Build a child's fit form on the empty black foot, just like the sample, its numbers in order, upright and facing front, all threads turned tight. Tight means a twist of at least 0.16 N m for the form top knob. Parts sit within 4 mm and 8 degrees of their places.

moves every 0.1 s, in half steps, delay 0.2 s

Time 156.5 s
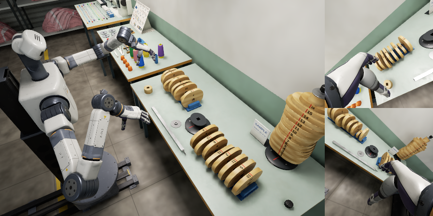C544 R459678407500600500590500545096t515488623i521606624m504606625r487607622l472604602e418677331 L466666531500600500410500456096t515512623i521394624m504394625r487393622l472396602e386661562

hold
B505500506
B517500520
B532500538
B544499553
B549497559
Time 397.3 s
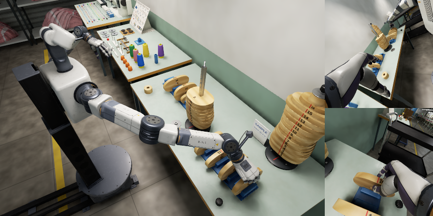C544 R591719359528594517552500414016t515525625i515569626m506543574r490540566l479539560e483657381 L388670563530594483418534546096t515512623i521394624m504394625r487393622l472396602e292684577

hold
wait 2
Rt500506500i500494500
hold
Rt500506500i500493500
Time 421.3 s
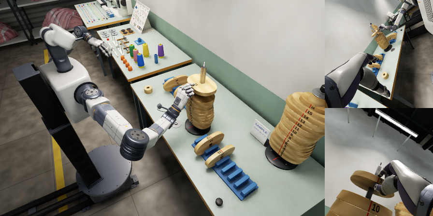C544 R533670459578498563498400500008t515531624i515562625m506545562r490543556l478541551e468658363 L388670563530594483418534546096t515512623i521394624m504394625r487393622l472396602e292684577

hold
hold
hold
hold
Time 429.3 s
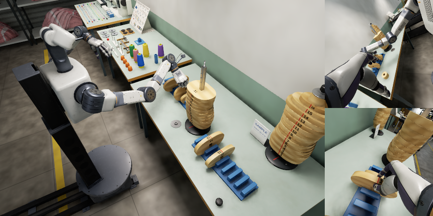C544 R532720534528595514546499411007t515530624i517561626m507543571r490540563l479539557e466693479 L388670563530594483418534546096t515512623i521394624m504394625r487393622l472396602e292684577

Rm500500497r500500497l500500498
hold
R500490500m500500497r500501497l500501498
R500478500
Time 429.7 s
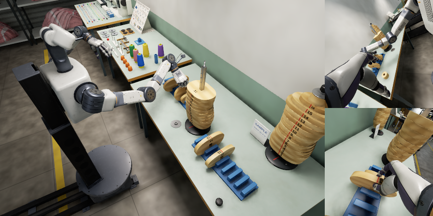C544 R532720534528595514546499411007t516530624i519561626m507544567r490540560l479540554e466693479 L388670563530594483418534546096t515512623i521394624m504394625r487393622l472396602e292684577

R500462500m500500497l500501498
R499448498m500501498r499501498
R500436500499496496500
R500428500499492491500e501490504
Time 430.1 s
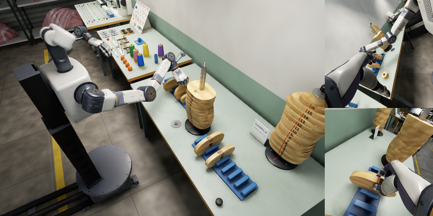C544 R532715534528595514546499411007t516530624i519561626m507544564r490541557l478541552e467690480 L388670563530594483418534546096t515512623i521394624m504394625r487393622l472396602e292684577

R500418500495484486500t503521493m500501499r500502499l500501499e491500509
R499404498492478481500t506521493i500478491e495500506
R498396494489472478500e505500494
R496394488487466478500
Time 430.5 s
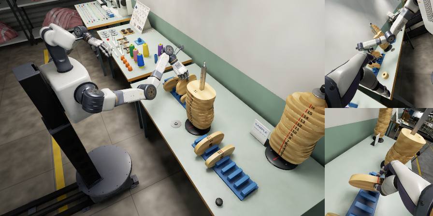C544 R532698534534593515554494416008t514531624i519561626m507545563r490542556l478542551e467689481 L388670563530594483418534546096t515512623i521394624m504394625r487393622l472396602e292684577

R490398480484464477500i504479492
R484404474483464476500
R478410466483464476500
R473412458481464477500
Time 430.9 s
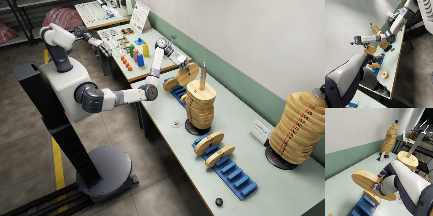C544 R531675530545588515570475433008t518530624i516561625m507545562r490543556l478542551e472689475 L388670563530594483418534546096t515512623i521394624m504394625r487393622l472396602e292684577

R467412450481466477500
R464410442480466475500t500522493e532496452
R461410435480466475500e515508470
R458408424480468475500e504514482
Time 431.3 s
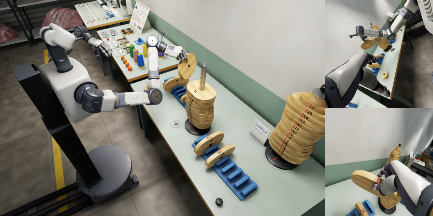C544 R525656521556581516578454458008t518530624i517561626m507545562r490543556l478542551e479689465 L388670563530594483418534546096t515512623i521394624m504394625r487393622l472396602e292684577

R458410417480470472500e495514493
R462408409482472468500e499510491
R469410404487474468500e517496473
R478414400490474465500
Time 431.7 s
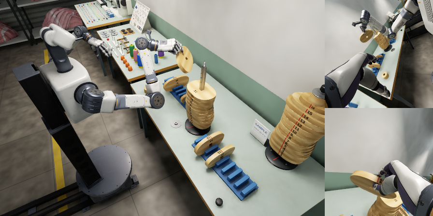C544 R517636504567571520574434485008t517530624i517561626m507545562r490543556l478542551e479691462 L388670563530594483418534546096t515512623i521394624m504394625r487393622l472396602e292684577

R490420399496474463500
R502426400499474461500
R518440411505474462500
R534454420509474461500e500542414
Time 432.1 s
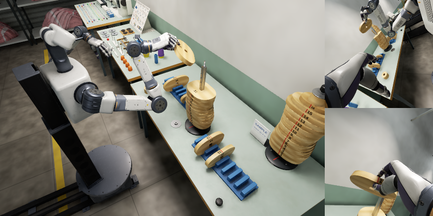C544 R514617483579553531555417502008t517531624i517562626m507545562r490543556l478542551e486689449 L388670563530594483418534546096t515512623i521394624m504394625r487393622l472396602e292684577

R544472431512474462500e485560407
R553488440513474464500e468572414
R560512453514472465500e452580429
R560536464513472466500
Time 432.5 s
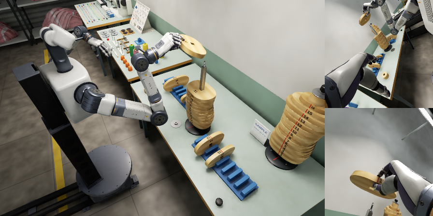C544 R521607467582528549529405505008t517531624i517562626m507545562r490543556l478542551e483701431 L388670563530594483418534546096t515512623i521394624m504394625r487393622l472396602e292684577

R552554473511476470500
R534560483507482475500
R517552490504488482500
R505538497503494490500
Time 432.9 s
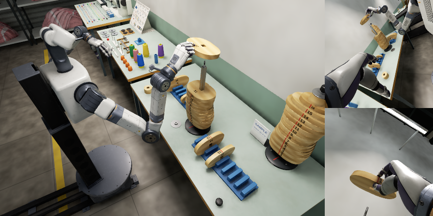C544 R533615460575506565507400502008t517531624i517562626m507545562r490543556l478542551e470715414 L388670563530594483418534546096t515512623i521394624m504394625r487393622l472396602e292684577

R500522500
R500508503500498497500
hold
hold
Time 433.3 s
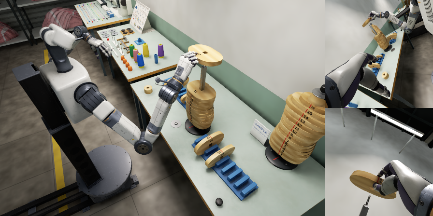C544 R534623460573501569501400501008t517531624i517562626m507545562r490543556l478542551e465718407 L388670563530594483418534546096t515512623i521394624m504394625r487393622l472396602e292684577

hold
hold
hold
hold
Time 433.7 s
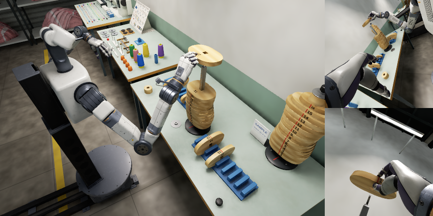C544 R534623460572500569500400501008t517531624i517562626m507545562r490543556l478542551e465718407 L388670563530594483418534546096t515512623i521394624m504394625r487393622l472396602e292684577

hold
hold
R500510500502502499500
R502522499502504496500
